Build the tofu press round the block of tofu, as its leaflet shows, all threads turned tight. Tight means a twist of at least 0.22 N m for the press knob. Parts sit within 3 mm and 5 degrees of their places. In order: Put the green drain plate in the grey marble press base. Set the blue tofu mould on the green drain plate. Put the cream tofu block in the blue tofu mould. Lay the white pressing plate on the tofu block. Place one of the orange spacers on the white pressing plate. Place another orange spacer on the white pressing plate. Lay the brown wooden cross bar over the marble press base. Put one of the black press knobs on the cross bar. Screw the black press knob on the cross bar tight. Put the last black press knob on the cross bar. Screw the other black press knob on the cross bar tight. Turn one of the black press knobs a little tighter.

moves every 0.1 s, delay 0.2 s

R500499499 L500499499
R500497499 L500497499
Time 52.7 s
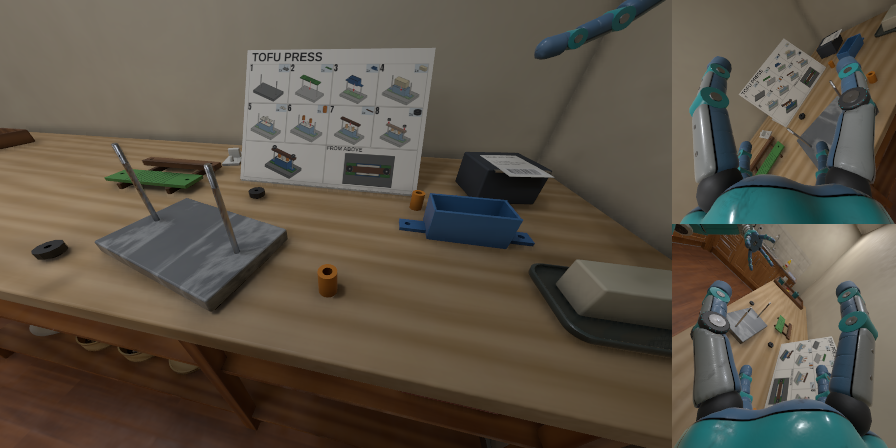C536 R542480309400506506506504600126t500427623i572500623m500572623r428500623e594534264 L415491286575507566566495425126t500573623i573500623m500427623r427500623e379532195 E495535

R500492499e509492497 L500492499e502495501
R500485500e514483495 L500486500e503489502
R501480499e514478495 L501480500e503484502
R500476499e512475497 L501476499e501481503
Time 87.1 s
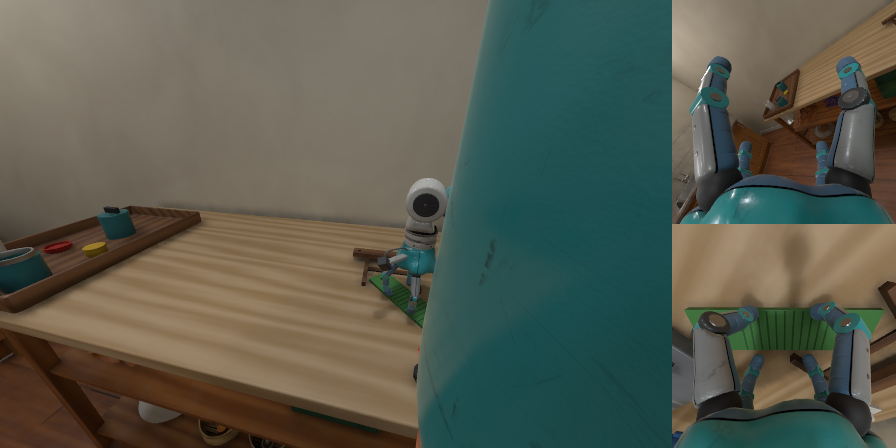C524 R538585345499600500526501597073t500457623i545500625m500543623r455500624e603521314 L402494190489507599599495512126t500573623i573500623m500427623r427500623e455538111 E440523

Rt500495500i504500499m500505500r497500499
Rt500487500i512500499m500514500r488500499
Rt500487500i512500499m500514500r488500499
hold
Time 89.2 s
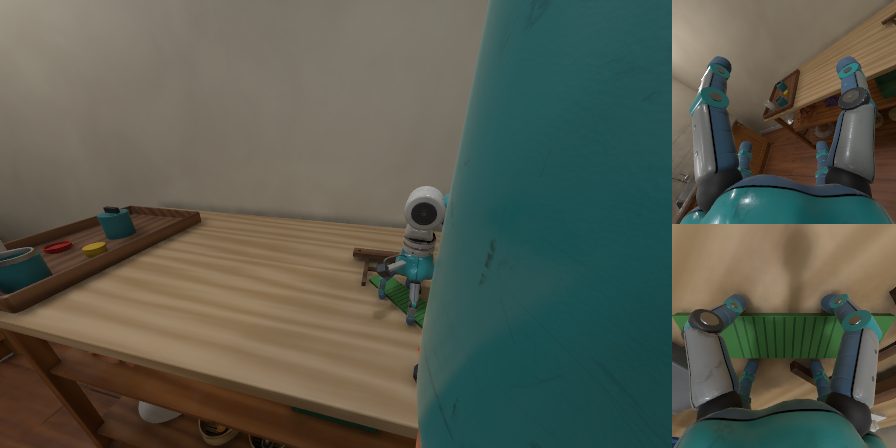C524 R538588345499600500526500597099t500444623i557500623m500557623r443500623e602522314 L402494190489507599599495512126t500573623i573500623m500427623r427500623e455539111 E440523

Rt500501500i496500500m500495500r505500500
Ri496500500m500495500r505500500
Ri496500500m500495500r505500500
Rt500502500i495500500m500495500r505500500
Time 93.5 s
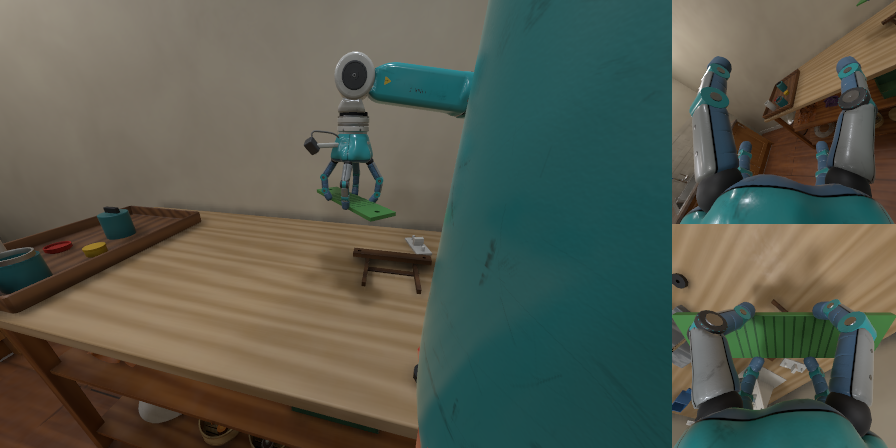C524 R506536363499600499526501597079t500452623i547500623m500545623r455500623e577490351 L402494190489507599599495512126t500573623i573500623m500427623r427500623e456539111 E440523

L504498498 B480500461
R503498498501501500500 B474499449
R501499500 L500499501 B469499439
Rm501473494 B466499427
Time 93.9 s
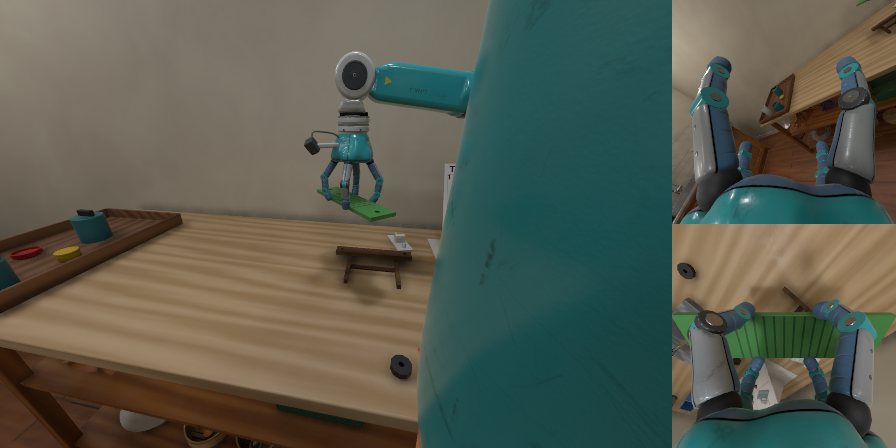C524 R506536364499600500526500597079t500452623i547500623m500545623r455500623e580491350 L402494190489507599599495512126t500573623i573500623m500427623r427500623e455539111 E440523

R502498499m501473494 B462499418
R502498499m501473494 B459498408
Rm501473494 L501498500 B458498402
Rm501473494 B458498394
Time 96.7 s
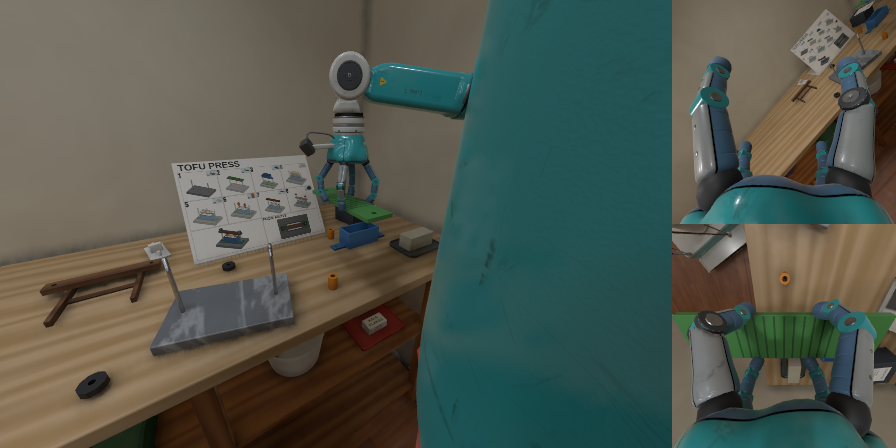C524 R500537361500600500518500598079t500452623i547500623m500545623r455500623e570493354 L402494190489507599599495512126t500573623i573500623m500427623r427500623e456538111 E440523

R458502483500473500500i472499495m502473494r527499494e458503509
R460502484499473500500i472499495m502473494r527499494e460505506
R462502485499474500500i472499495m502473494r527499494e461508503
R462502485500473500500i472499495m502473494r527499494e462502502
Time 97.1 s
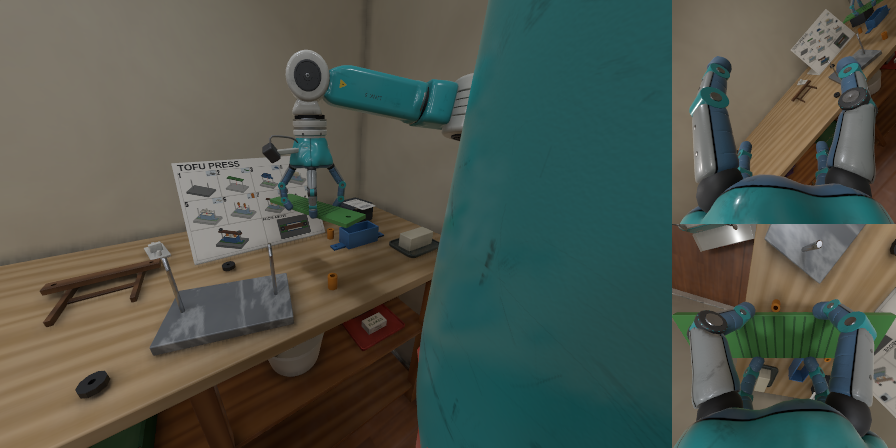C524 R480538353500600500475500597079t500452623i547500623m500545623r455500623e552495358 L402494190489507599599495512126t500573623i573500623m500427623r427500623e455538111 E440523

R463503485500473500500i472499495m502473494r527499494e462500500
R462504485500473500500i472499495m502473494r527499494
R461506484500473500500i472499495m502473494r527499494
R460508484499474500500i472499495m502473494r527499494
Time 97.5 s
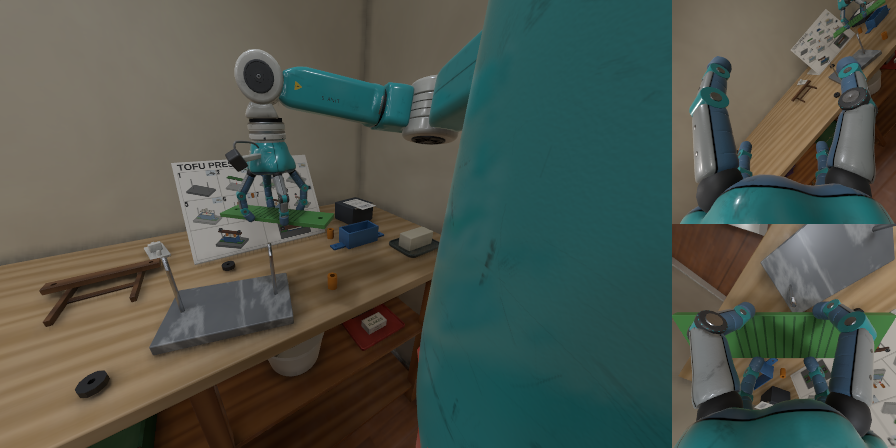C524 R465540347501600499443501582079t500452623i547500623m500545623r455500623e534496357 L402494190489507599599495512126t500573623i573500623m500427623r427500623e455539111 E440523

R461511484499477500500i472499495m502473494r527499494 L501499499
R468512487500481501500i472499495m502473494r527499494
R480512492500487501500i472499495m502473494r527499494
R490510495500493500500i472499495m502473494r527499494
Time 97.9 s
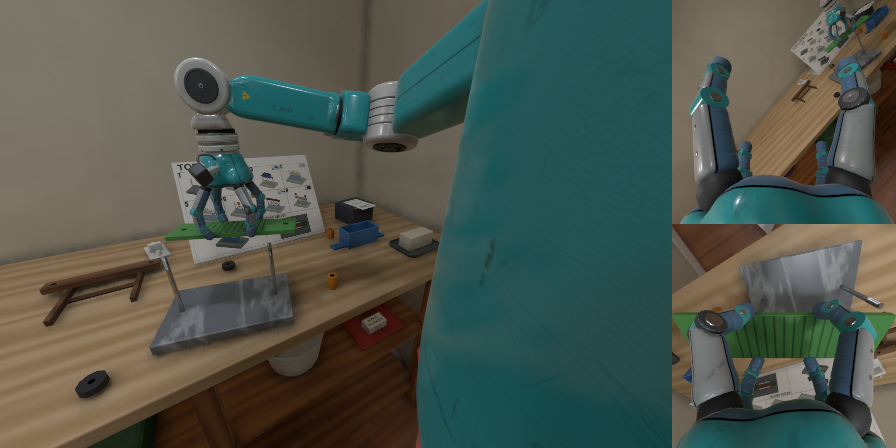C524 R448545340501600499417502555079t500452623i547500623m500545623r455500623e517499353 L402494190489507599599495512126t500573623i573500623m500427623r427500623e456539111 E440523

R497504498i472499495m502473494r527499494
R500500499500499501500i472499495m502473494r527499494
Ri472499495m503473494r527499494
Ri472499495m503473494r527499494
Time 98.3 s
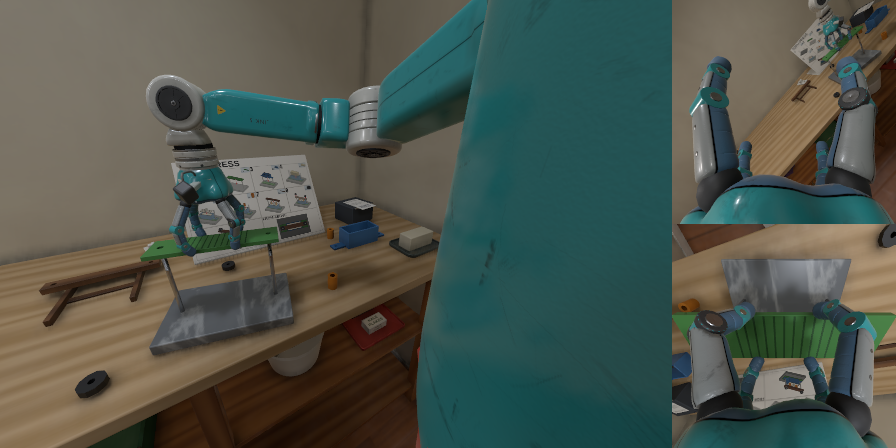C524 R444548339501600499412502547079t500452623i547500623m500545623r455500623e514500351 L402494190489507599599495512126t500573623i573500623m500427623r427500623e456539111 E440523

Ri472499495m503473494r527499494
Ri472499495m503473494r527499494
Ri472499495m503473494r527499494
Ri472499495m503473494r527499494
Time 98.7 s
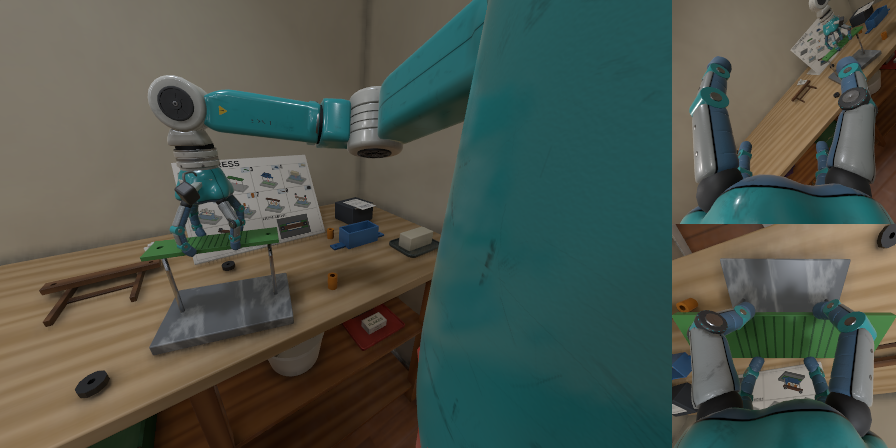C524 R444548339501600499411501546079t500452623i547500623m500545623r455500623e515500351 L402494190489507599599495512126t500573623i573500623m500427623r427500623e456539111 E440523

Ri472498495m503473494r527499494
Ri472498495m503473494r527498494
Ri472498495m503473494r527498494
Ri472498495m503473494r527498494
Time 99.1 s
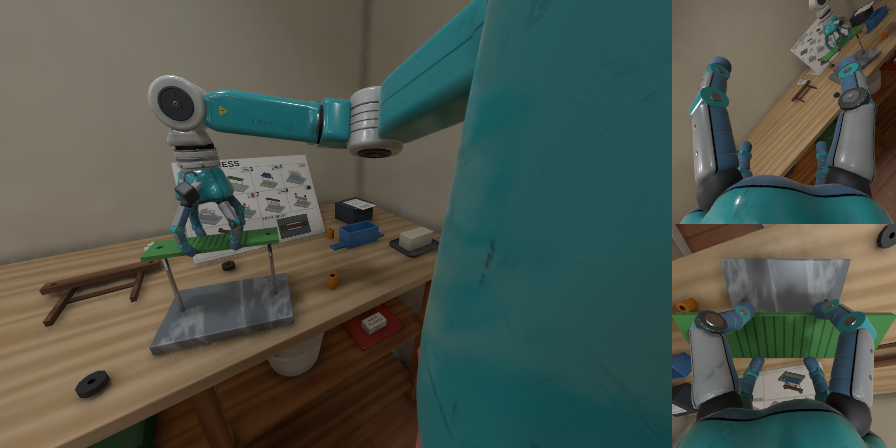C524 R444548339501600499411501546079t500452623i547500623m500545623r455500623e515500351 L402494190489507599599495512126t500573623i573500623m500427623r427500623e455539111 E440523

Ri472498495m503473494r527498494
R500502500501500500500i472498495m503473494r527498494
R500506501502500501500i472498495m503473494r527498494
R500507501i472498495m503473494r527498494
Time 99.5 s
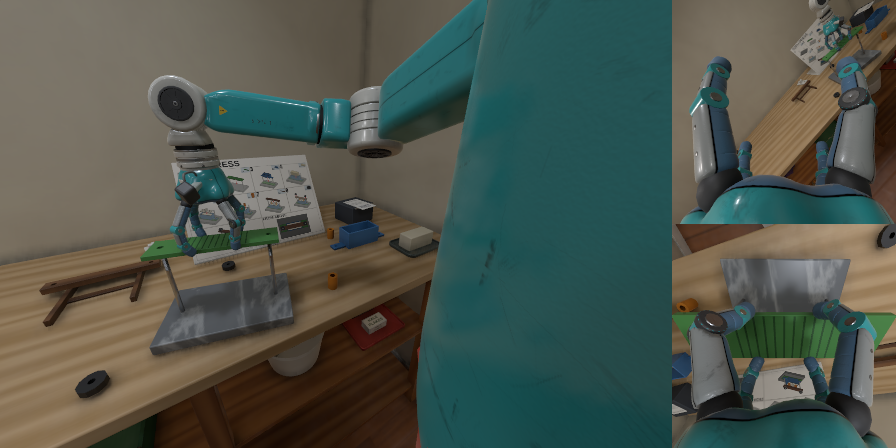C524 R444549339501600499411501546079t500452623i547500623m500545623r455500623e515501351 L402494190489507599599495512126t500573623i573500623m500427623r427500623e456539111 E440523

R501506501i472498495m503473494r527498494
R501506500i472498495m503473494r527498494
R500506499i472498495m503473494r527498494
R500504499i472498495m503473494r527498494
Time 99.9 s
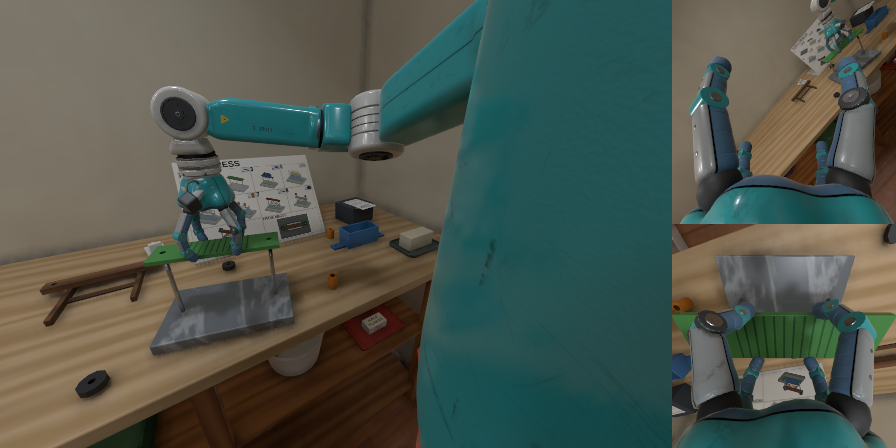C524 R444552339500600501411500546079t500452623i547500623m500545623r455500623e515502351 L402494190489507599599495512126t500573623i573500623m500427623r427500623e455539111 E440523

Ri472498495m503473494r527498494
Ri472498495m503473494r527498494
Ri472498495m503473494r527498494
Ri472498495m503473494r527498494
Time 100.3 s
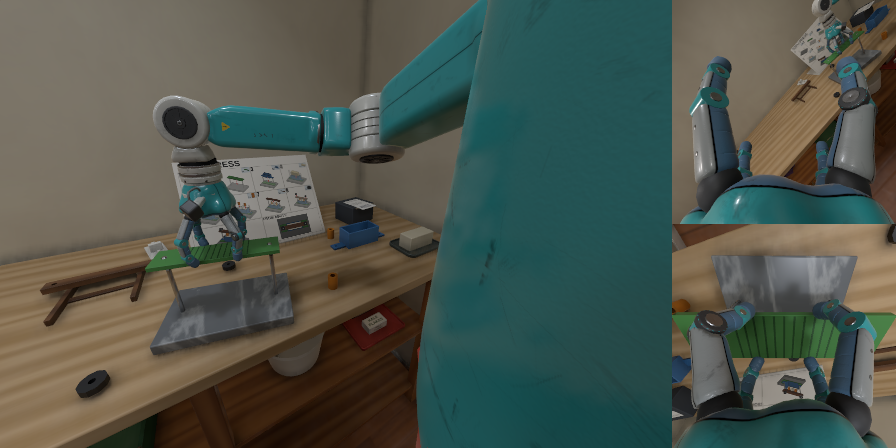C524 R444554339500600501411500546079t500452623i547500623m500545623r455500623e515503351 L402494190489507599599495512126t500573623i573500623m500427623r427500623e456539111 E440523

R501502500i472498495m503473494r527498494
R501506500i472498495m503473494r527498494
R501511500500501500500i472498495m503473494r527498494
R500514500i472498495m503473494r527498494
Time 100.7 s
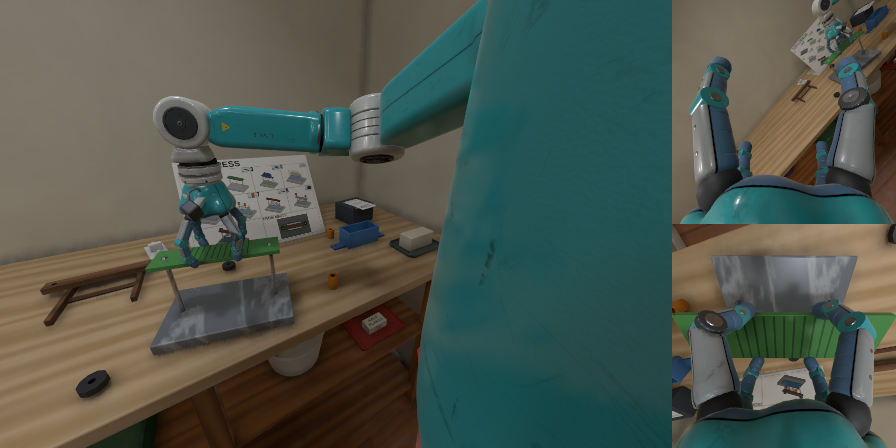C524 R444555339500600501411500546079t500452623i547500623m500545623r455500623e515503350 L402494190489507599599495512126t500573623i573500623m500427623r427500623e456539111 E440523

R500510499i472498495m503473494r527498494
R501504499i472498495m503473494r527498494
Rt500507499i471500494
hold
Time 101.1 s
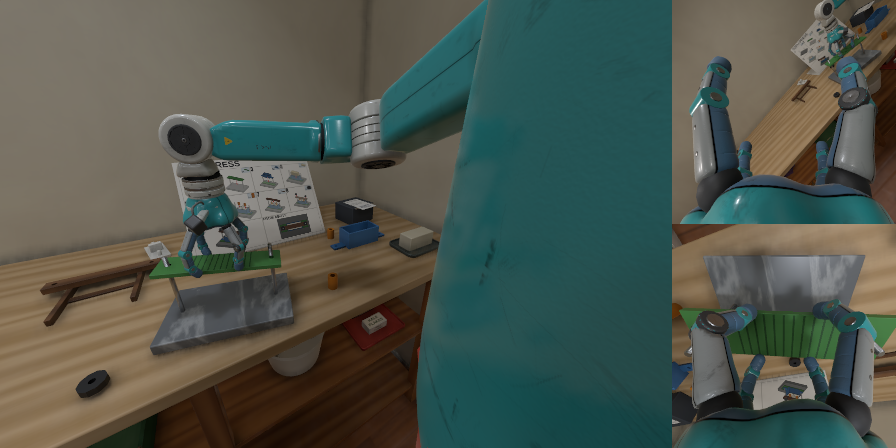C524 R443560339499600501412499547064t500466621i548500623m500544623r459500623e515505350 L402494190489507599599495512126t500573623i573500623m500427623r427500623e455539111 E440523

R501502498
R501515498
R501531498e500518492
R502549498 L499499501
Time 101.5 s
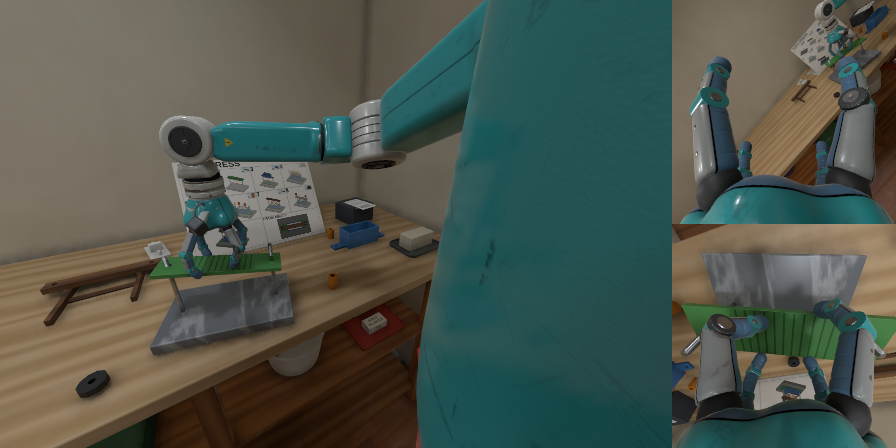C524 R443560340499600501411499546061t500469621i549500623m500543623r461500623e515505350 L402494190489507599599495512126t500573623i573500623m500427623r427500623e455539111 E440523

R497492502500500500500t500500501
L500498500
R500476500r518500495
Rt500515496i475500492m500478493r519500494
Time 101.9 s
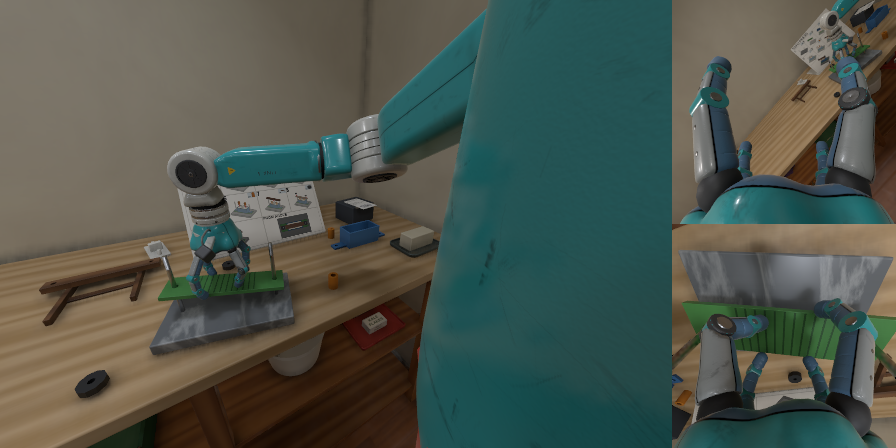C524 R443562340499600502410498543052t500469621i542500623m500535622r470500621e516505349 L402494190489507599599495512126t500573623i573500623m500427623r427500623e456538110 E440523

Rt500516495r515500495
Rt500515496i487500496m500487496r513500496
Rt500509498i492500498m500491498r509500498
Rt500492506i511500509m500511509r489500509
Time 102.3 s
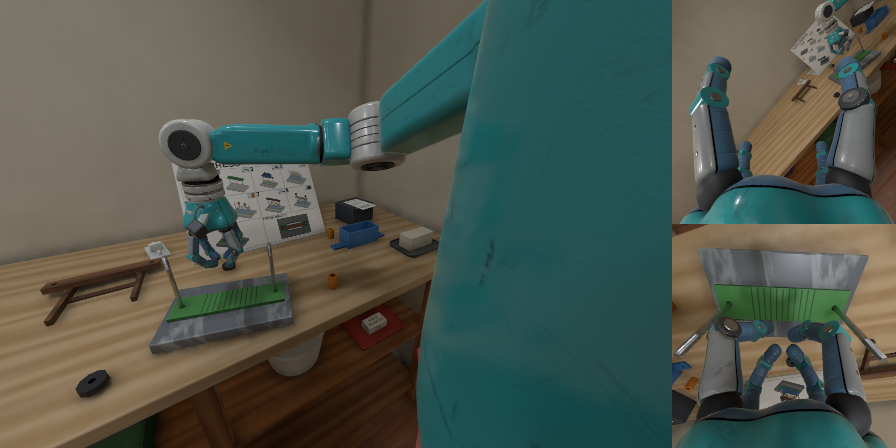C524 R443561340499600502411498545013t500482617i510500614m500509614r491500614e515506349 L402494190489507599599495512126t500573623i573500623m500427623r427500623e456538111 E440523

Rt500493507i510500509m500509509r491500509
Rt500495505i507500506m500506506r494500506
Rt500502501i500500502m500499502r501500502
Rt500505500i496500500m500496500r504500500
